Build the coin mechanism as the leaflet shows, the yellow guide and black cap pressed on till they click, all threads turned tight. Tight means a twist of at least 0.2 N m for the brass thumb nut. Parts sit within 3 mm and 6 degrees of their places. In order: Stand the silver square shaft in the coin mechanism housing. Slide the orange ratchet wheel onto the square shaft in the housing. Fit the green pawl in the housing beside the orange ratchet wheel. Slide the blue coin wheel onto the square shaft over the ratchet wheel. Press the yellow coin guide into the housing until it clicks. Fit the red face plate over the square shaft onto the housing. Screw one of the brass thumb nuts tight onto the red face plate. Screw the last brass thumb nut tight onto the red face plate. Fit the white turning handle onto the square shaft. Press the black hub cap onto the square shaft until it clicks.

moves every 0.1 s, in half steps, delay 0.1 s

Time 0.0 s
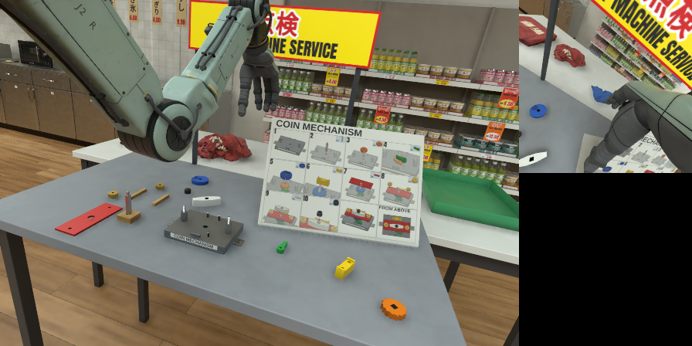C521 R498533463500600500538500593115t519487648i527625649m505626650r484626645e460532377

hold
Rm500498500
Ri497500500m500477498r500488501
Ri495500500m501448482r500451492
Ri493500499m502436455r502430465
Rm502453450r503440438
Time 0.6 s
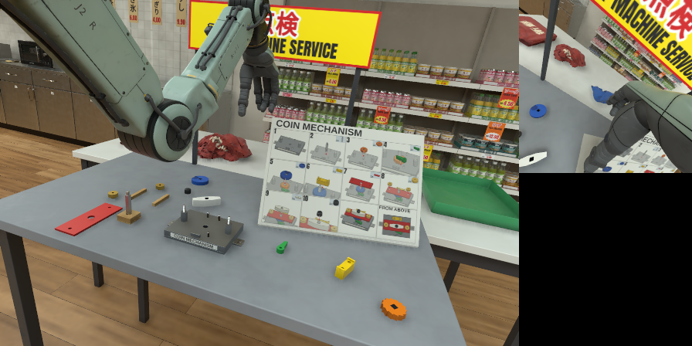C521 R498533463500600500538500593099t519487648i524624649m506586640r483592643e460532377

Rm502480464r504472445
hold
Rm500498492r500500491
Rm500500494
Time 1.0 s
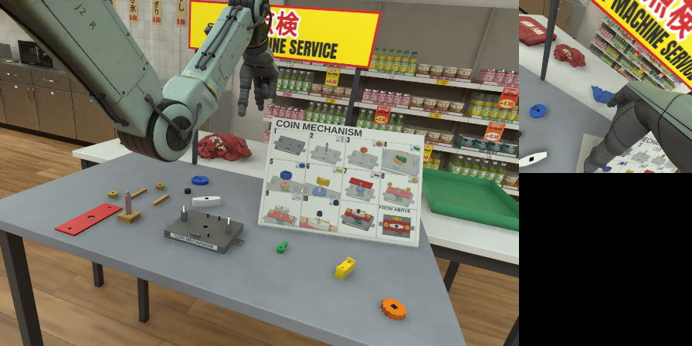C521 R498533463500600500538500593081t520487647i520621650m508553595r487548581e460532377

Rm500500496 B495500500
B483500500
B470500500
B461500500
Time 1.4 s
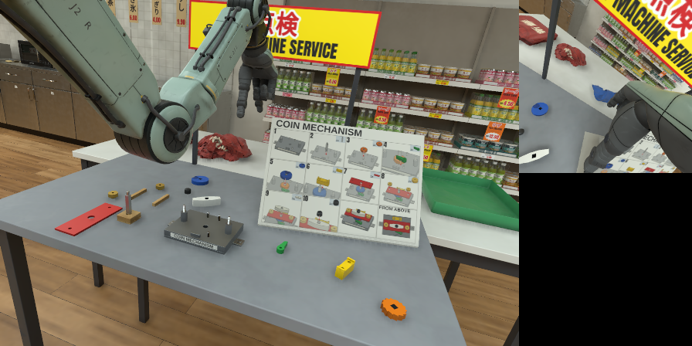C521 R497534460500600499538501593081t520487647i520621650m508553590r487548580e459532374

B459500500
B464500500
B478500500
hold
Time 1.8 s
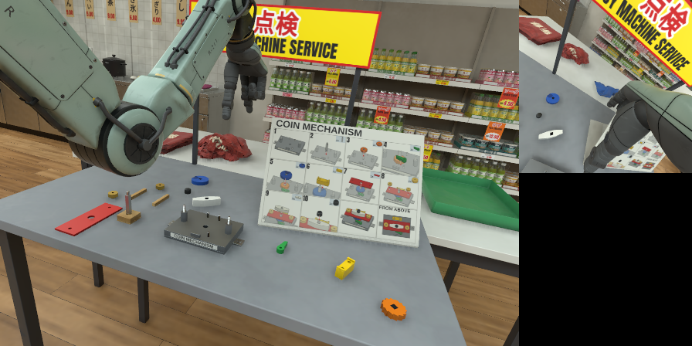C521 R490532442500600501538499593081t520487647i520621650m508553590r487548580e452532358

hold
hold
hold
hold
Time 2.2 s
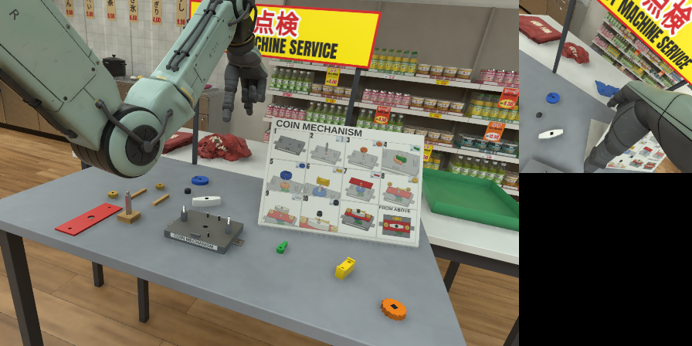C521 R491534444500600500538500593081t520487647i520621650m508553590r487548580e452532357

hold
hold
hold
R479506495t500503501i500498500
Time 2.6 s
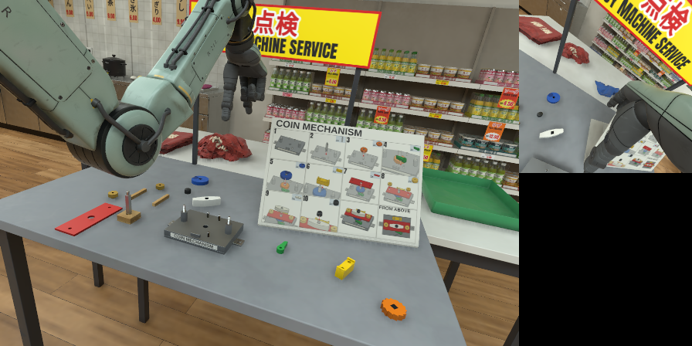C521 R490533443500600500538500593081t520487647i520621650m508553590r487548580e452532357

R453512484500498500500t500506501i500495500
R428532474t500509501i500493500
R411552472500496500500t500510500i500495498
R406564470t500510500
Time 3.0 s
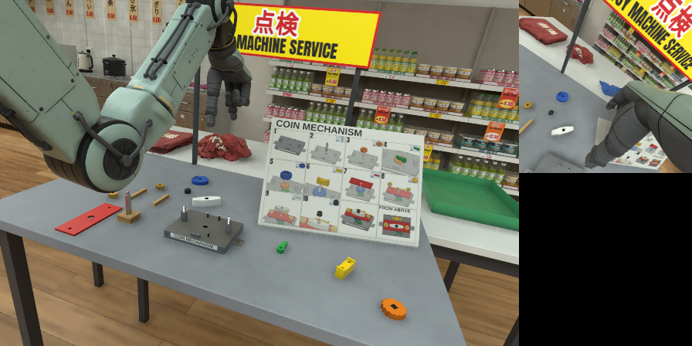C521 R479538439500600500537500593068t520495649i520612652m508553590r487548580e446537353

R407568472498496501500t500510500i500496499
R408568471t500511500i500493500
R410568470500496500500t500511500i500490500
R410570470t500511500i500489500
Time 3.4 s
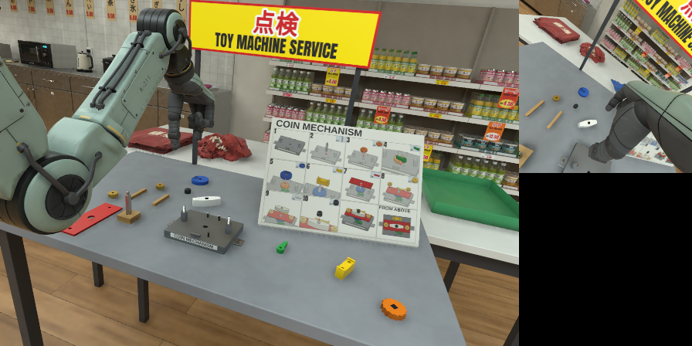C521 R458553433500600500534500594052t520508649i520605650m508553590r487548580e433547340

R410572470499496503500t500511500i500489500
R414572473499496503500t500510500i500489500
R418570473t500507500i500495500
R429562476500498500500t500502500i500496500
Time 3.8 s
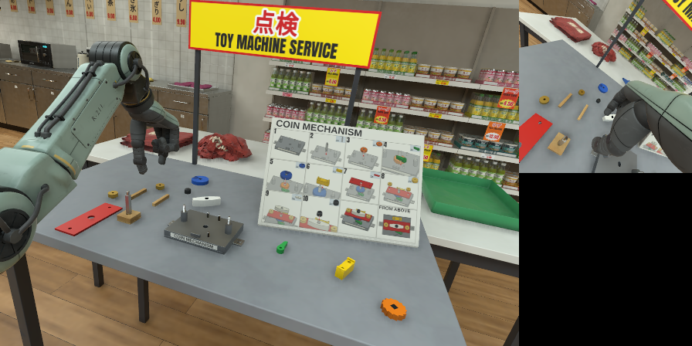C521 R439569427500600500532500595032t520521649i520591650m508553590r487548580e424552324

R445550481500496500500t500498500i499500500
R465536489t501510498i501488498m500500498r500500498
R482522496t500501500i500499500m500499500r500500499
R495510498t500506499i500494499m500500499
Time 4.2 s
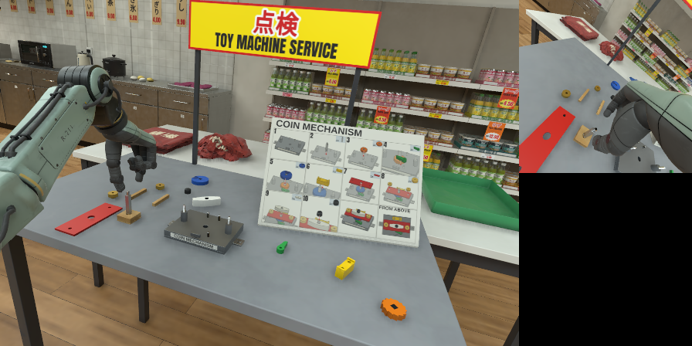C521 R428579423501600500530500595024t520526648i520584649m508552589r487548579e421554314

Rt499497501i499505501m500500501r500500501
hold
R500498500
hold
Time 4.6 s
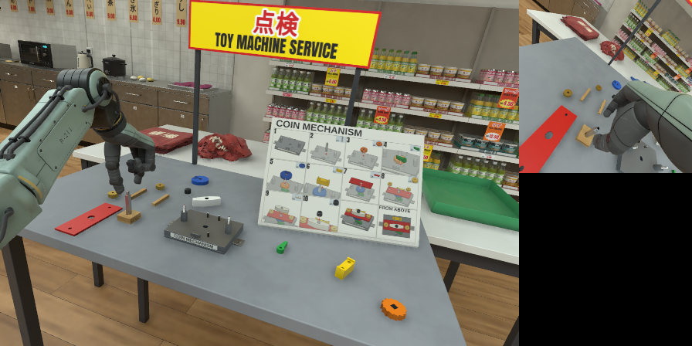C521 R428579423500600500530500595027t519524649i520588650m508552589r487548580e421554313

hold
R499512498t500505500i500497500
R499524498501500502500t500507500i500495500
R498530496
R499532498t500505500i500495500
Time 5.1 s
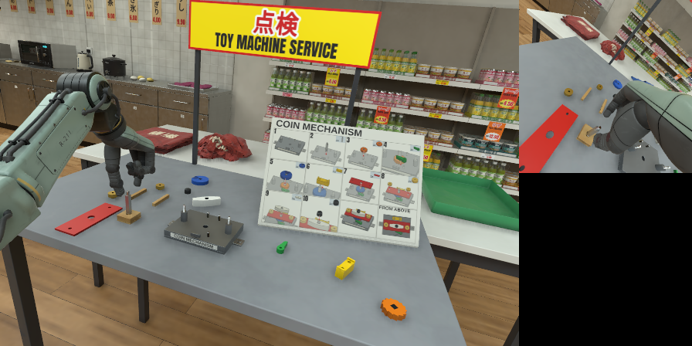C521 R427582423500600500530500595023t520528649i520586650m508552589r487548580e421555312

R500534500t500504500i500495500
R500534500t500504500i501495500
R501528497t500505500i501495500
R501520497t500505500i501495500
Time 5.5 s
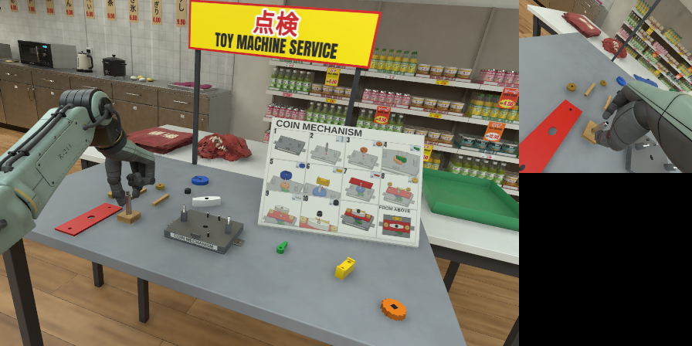C521 R427589423499600500530500595014t520533649i520581650m508552589r487548580e421555310

R500510500t500504500i500495500
Rt500505500i500495500
Rt499505500i500495500
Rt499505500i500495500
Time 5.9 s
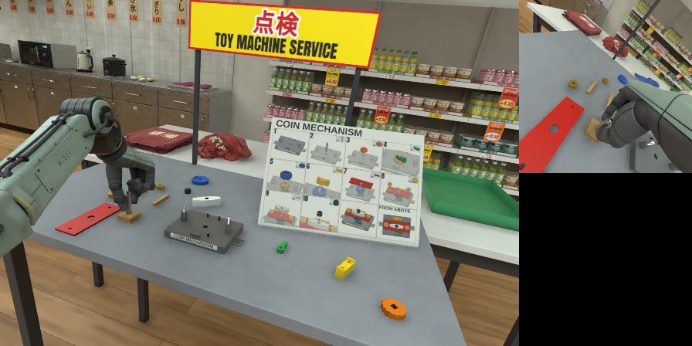C521 R427592422499600500530500595006t520539649i521575650m508552589r487548580e421555309

Rt500505500i501495500
Rt500505500i500495500
Rt500501500i500498500
Rt501504498i501496498m500500499r500500499
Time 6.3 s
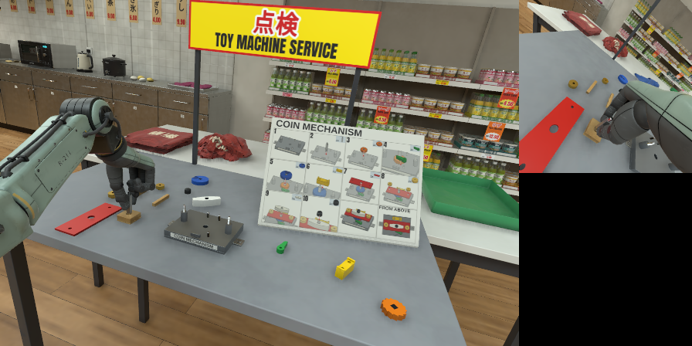C521 R427592422499600500530500595000t519544649i521570651m508552589r487548580e421555309

Rt501508497i501492497m500500497r500500497
Rt501511496i501490496m500500496r500500496
Ri501491497m500500496
Rm500500496r500500496
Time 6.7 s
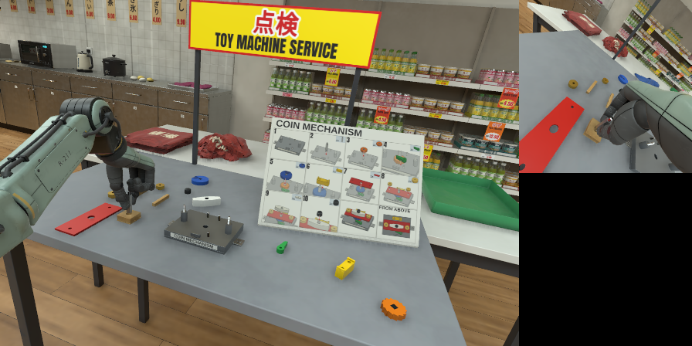C521 R427592423499600500530500595000t519545648i522569650m508552586r487548577e421555309

Rm500500496
Rm500500496r500500497
R500498500m500500496r500501497
R500490500
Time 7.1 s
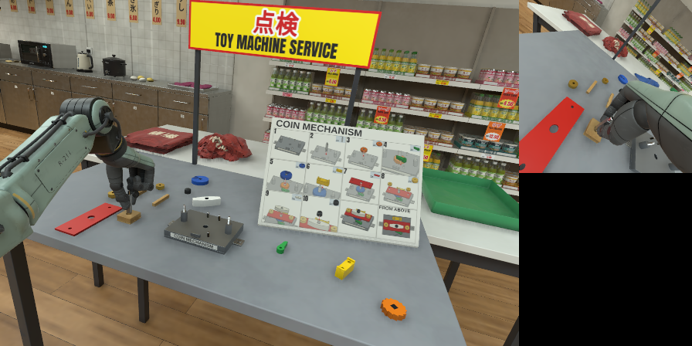C521 R427592422499600500530500595000t519545648i522569650m508553582r487548573e421555309

R500480500m500500497r500501497
R501470497m500500497r500501497
R506464490502502499500
R526466464505504497500m500501498r500501498
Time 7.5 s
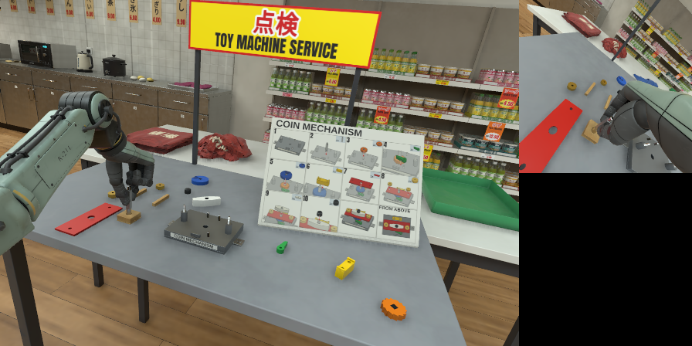C521 R427588422499600500530500595000t519545648i522569650m508553578r487550570e421555309

R551472437510504497500
R572482426513504495500
R586488431513504495500
R597494452512506494500
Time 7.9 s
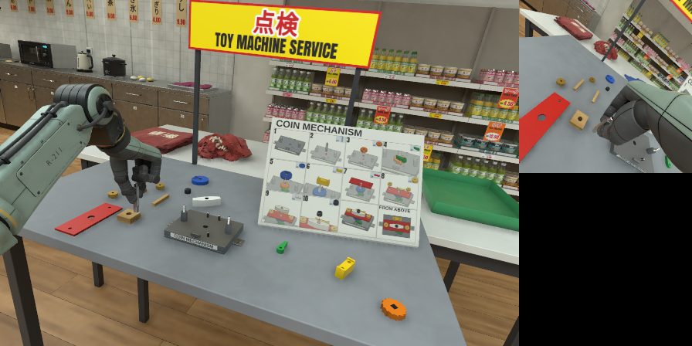C521 R438582411502600507533492594000t519545648i522569650m508554576r487551568e420555297

R605500477512506494500
R607506503512506494500
R603510521512506494500
R586514527510506493500
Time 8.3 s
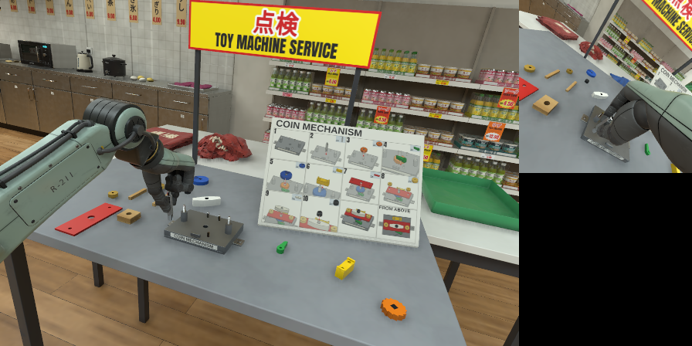C521 R460582406506598517536482591000t519545648i522569650m508554576r487551568e416555291

R566518527508504494500
R540516520506502495500
R517514511505502497500
R505508504
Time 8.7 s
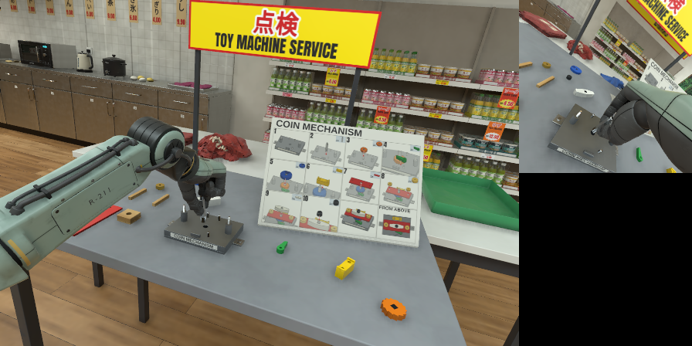C521 R475585411510597523538475589000t519545648i522569650m508554576r487551568e418555297

R501504502
hold
hold
hold
R500504500
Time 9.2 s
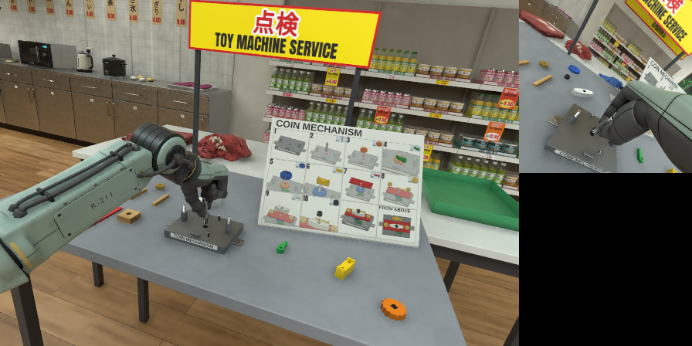C521 R476586412510596524538474589000t519545648i522569650m508554576r487551568e418555297

R502508499498500501500
R502510499t502510497r499501500
R501508502
R500506500
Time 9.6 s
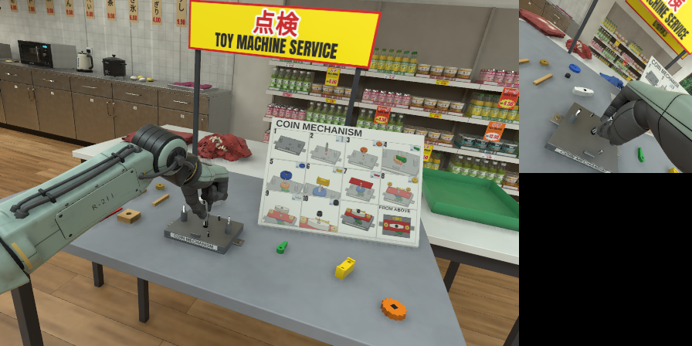C521 R476588412510597524538474589000t519545648i522569650m508554576r487551568e419555297

R498502496
R497500495498500501500
R499500498495500503500
R503502505487500505500
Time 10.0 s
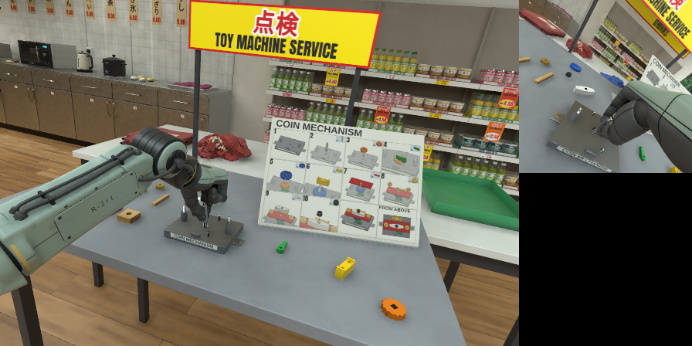C521 R476588411510597523538475589000t519545648i522569650m508554576r486552568e418555297

R506504511481500507500
R506502515480500508500
R505504513480500508500
R506504511482502509500
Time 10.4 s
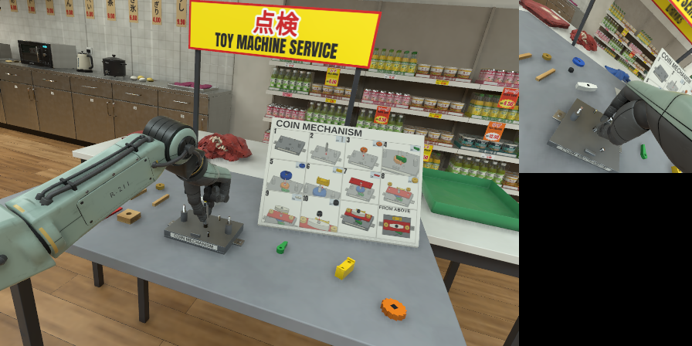C521 R477589412505599511539488591000t519545648i522569650m508554576r486552568e423555305

R505506509486500507500
R503508505490500503500
R502508504
R500506500
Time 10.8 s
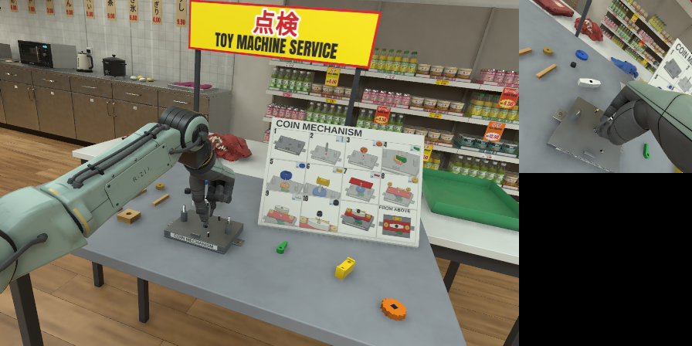C521 R477591414500600500540500592000t519545648i522569650m508554576r486552568e427554312

hold
hold
R501502502t502509497
Rt501504499i500496499
R501500502t500501500i500501500
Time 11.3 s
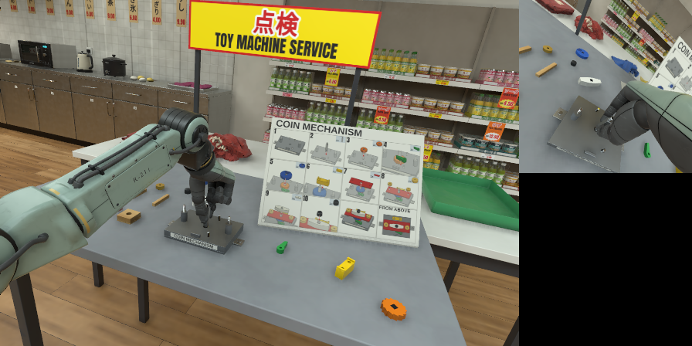C521 R477592414500600500540500592000t519544649i522569650m508554576r486552568e427554312

Rt500499500
R500500500i500501500
Ri500501500
Rt500499500i499502500
Rt500494500i499505500m500500501r500499501
Rt501489500i499509500m500497504r500498506
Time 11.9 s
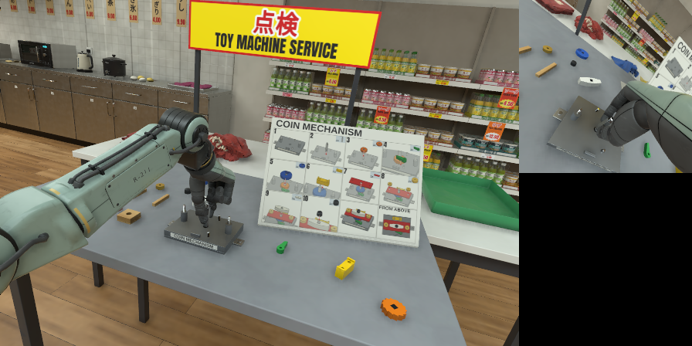C521 R477591414500600500540500592002t519541649i521571650m508554576r486552568e427554312

Rt501491500m500499509
R500496500t501500500i500501500m500501506r501499507
R500482500t500501500i500501500m500500504r501499506
R500466500t500497500i499504500m500500503r501499505
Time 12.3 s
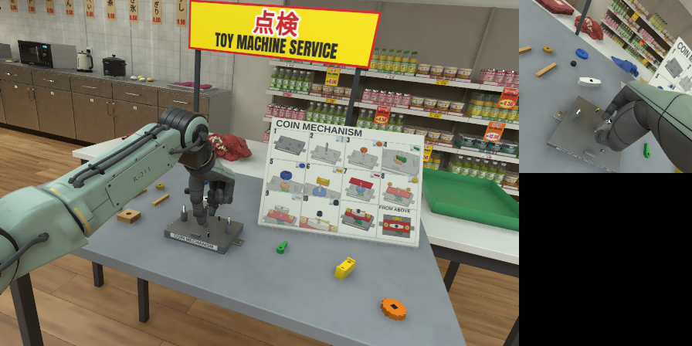C521 R477591414500600500540500592012t520534649i521578650m508553583r486549575e427554312

R500452500t500492500i499508500m500500503r500499503
R509446495498502501500t500489500i499510500m500500503r500500502
R535456482498508501500t500489500i499511500m500500503
R564474467501514502500t500490500i500510500
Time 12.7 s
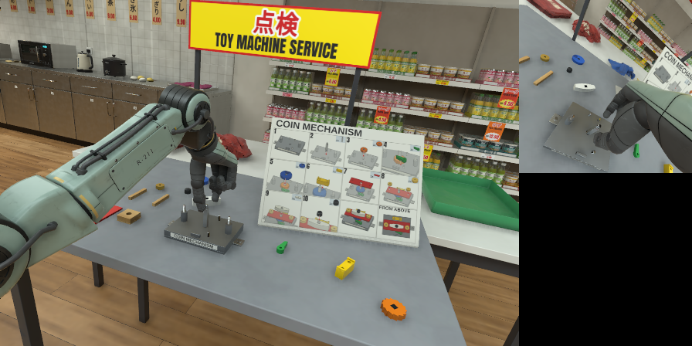C521 R479580413500600500542500591025t520526649i520587650m508552587r487548579e429554315

R587492455501520502500i500506500m500500502
R600504446498524501500
R606510443499524498500
R604514444499524498500
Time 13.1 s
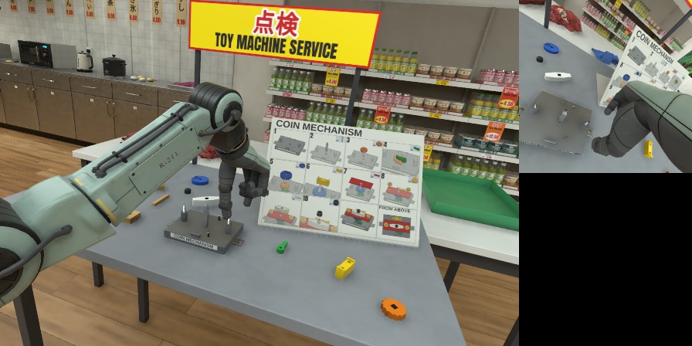C521 R499579403499600500555500583036t520518649i520594650m508552589r487549580e433553315

R604516444499524498500
R604514444499524498500
R604516444499524498500
R604518444499524498500
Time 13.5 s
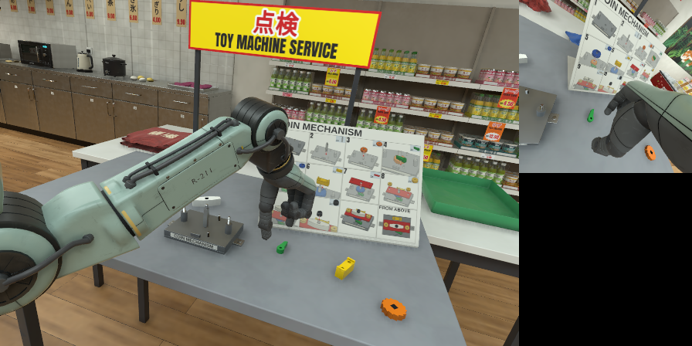C521 R521582390499600500569501572037t520518649i520594650m508552589r487549580e439553315

R604518444499526498500
R605520446499526498500
R605522446499524498500
R604520444498524496500
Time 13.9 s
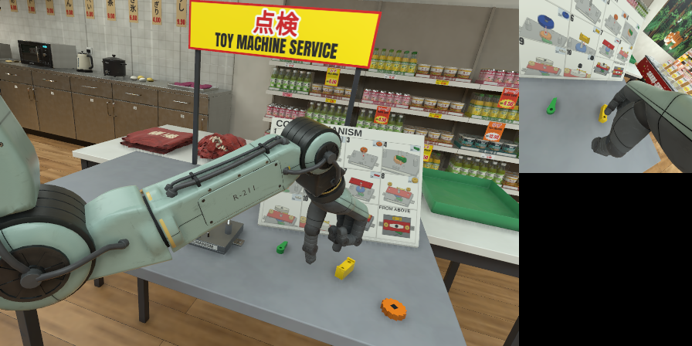C521 R544587378498600500582501558037t520518649i520594650m508552589r487549580e448550316

R602522445498524496500
R596522450499522498500
R580520459499520498500
R562518468499516498500
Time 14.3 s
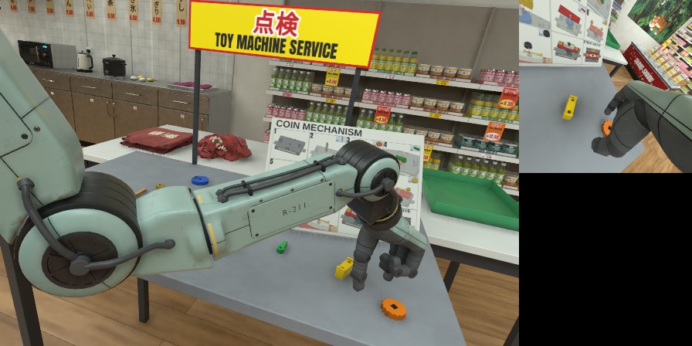C521 R566591366498600500590502543037t520518649i520594650m508552589r487549580e461546317

R539516480499510498500
R520510490
R505504497500502496500
hold
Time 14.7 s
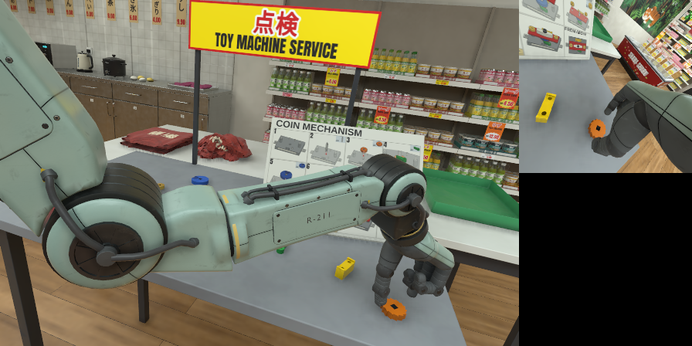C521 R573594362499600500593501537037t520518649i520594650m508552589r487549580e467543317

hold
R501500502500500500500
hold
R500500500
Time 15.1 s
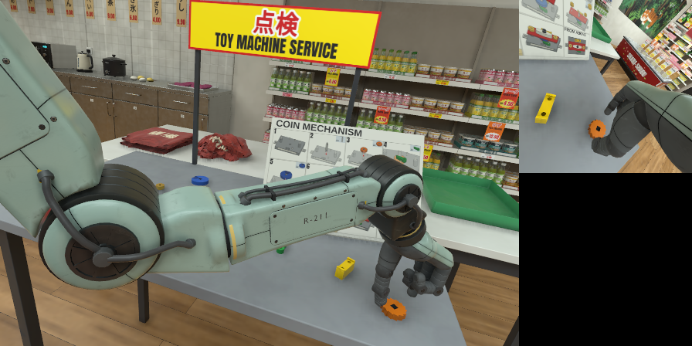C521 R573594362500600500593500537037t520518649i520594650m508552589r487549580e466543317

R499500498500504500500
R499496498500516500500
R500492500500530500500
R502494499498546501500
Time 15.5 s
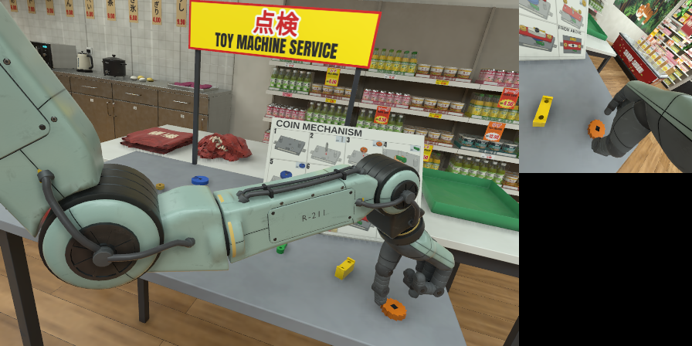C521 R573594362500600500596500529037t520518649i520594650m508552589r487549580e466543317

R502498499498552501500
R500502500499544498500
R500504500499530498500
R500504500
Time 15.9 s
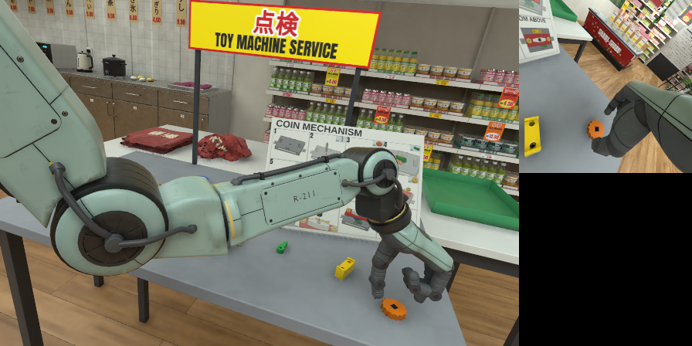C521 R574593362500600500600500496037t520518649i520594650m508552589r487549580e465542321

hold
R500500500
hold
R500500500500504500500
R500502500500518500500
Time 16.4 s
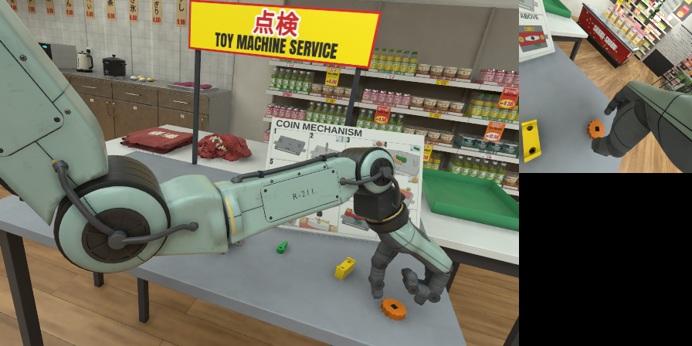C521 R574594362500600500600500493037t520518649i520594650m508552589r487549580e466542322

R498504501498528501500
R498506501498532501500
R500510500499530498500
R500510500499524498500
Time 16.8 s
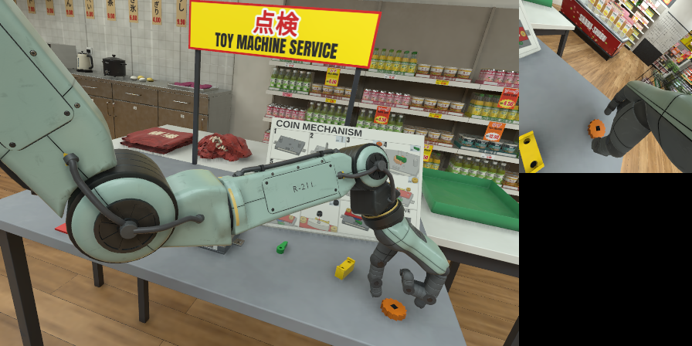C521 R573595362499600500597501475037t520518649i520594650m508552590r487549580e467541325

R498508501500518500500
R497510499500514500500
R500512500500510500500
R500512500498506501500
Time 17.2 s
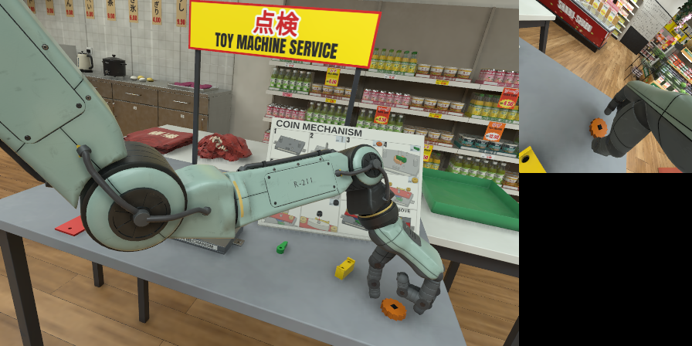C521 R573597361500600500592500460037t520518649i520594650m508552590r487549580e468539327

R500510500
R500510500
R500508500
R500510500
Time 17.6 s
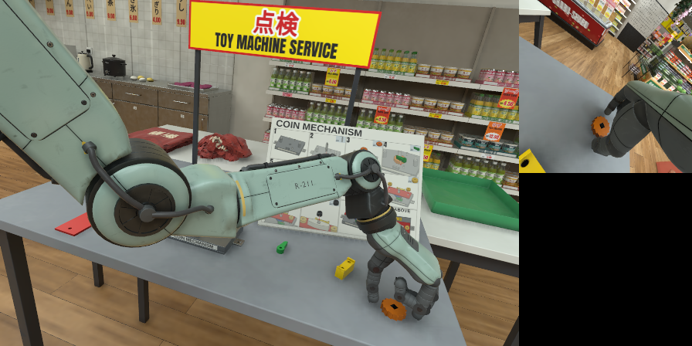C521 R573600361500600499591500458037t520518649i520594650m508552590r487549580e469538328

R500510500
hold
Ri500501500
hold
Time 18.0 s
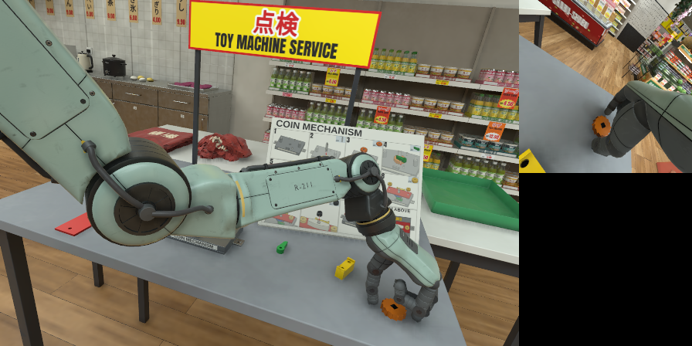C521 R574600361500600499591500458037t519517649i519594650m508552590r487549580e470538328

R500502500
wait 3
Ri500502500
hold
Rt500502500i500499500
Rt500505500i500495500
hold
R498502501t500505500i500495500
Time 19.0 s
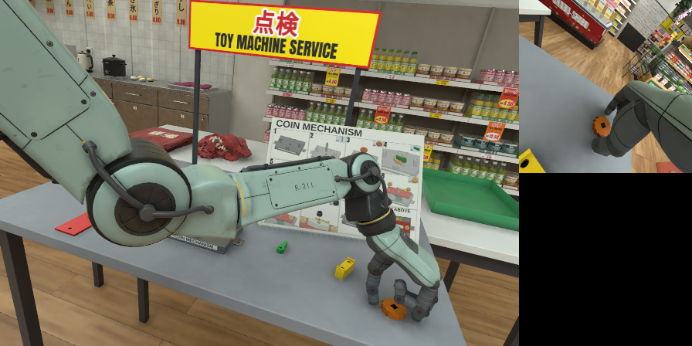C521 R574600361500600499591500458033t519520649i519592650m508552590r487549580e470538328

Rt500504500i500495500
Rt500504500
Rt500504500i500495500
Rt500505500i500495500
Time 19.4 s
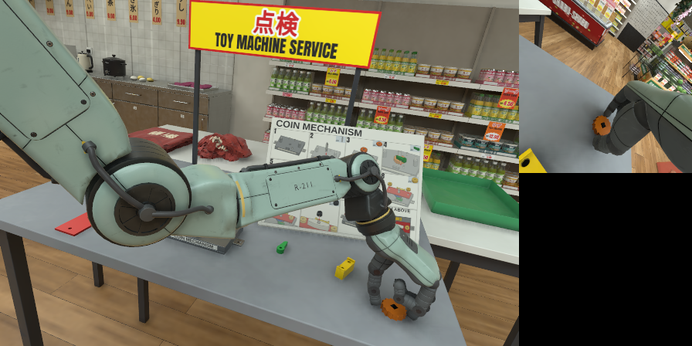C521 R573600362500600499591500458028t519523649i519588650m508552589r487549580e469538328

Rt500505500
Rt500505500i500495500
Rt500502499i500497499
Rt501506499i501494499m500500498r500500498
Rt501510498i501490498m500499496r500500496
hold
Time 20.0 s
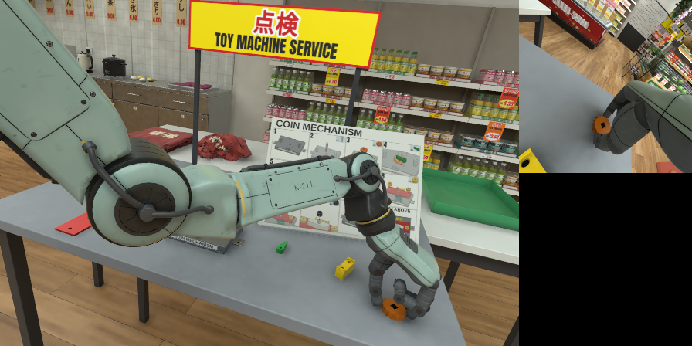C521 R573600362500600499591500458024t519526649i520585650m508552589r487549579e469538328

Rt501511498i501490498m500500496r500500496
Rm500500496r500500497
Rm500500496r500500497
Rm500500496r500500497
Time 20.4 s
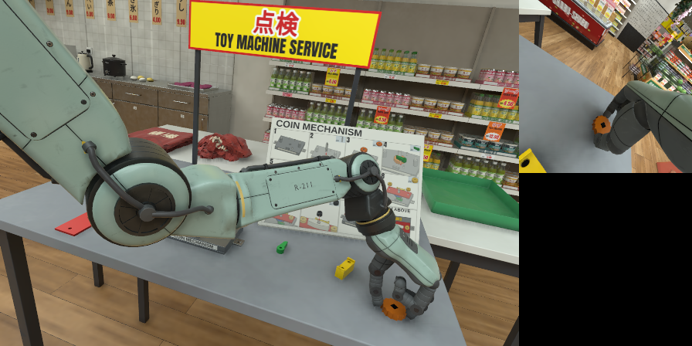C521 R573600362500600499591500458022t519527649i520584650m508552584r487549574e469538328

hold
R498500501m500500496r500501497
R493492504
R482480509500496500500m500501497r500501497
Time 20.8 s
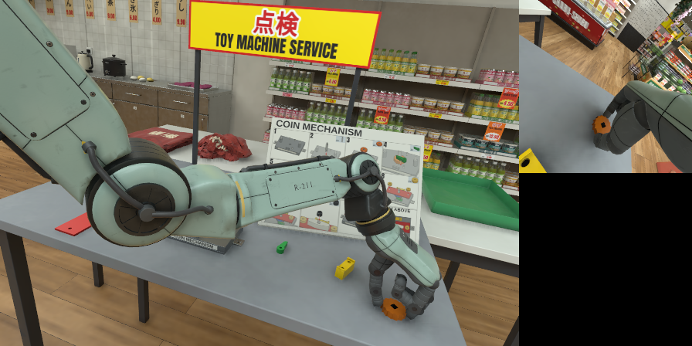C521 R573600362500600499591500458022t519527649i520584650m508552579r487549571e469538328

R452468525500486500500
R420460541500480500500m500502499r499501498
R405460552500478500500
R402464553501476502500
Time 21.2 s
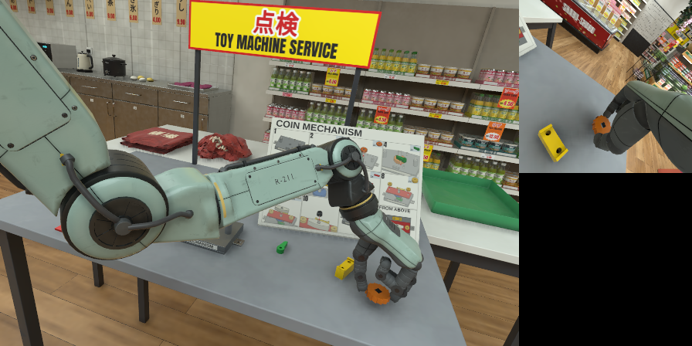C521 R561593368500600499595499468023t519527649i520584650m508553576r486550568e457545326

R402468553501476502500
R402470555501476502500
R401472556501476502500
R398472555501476502500
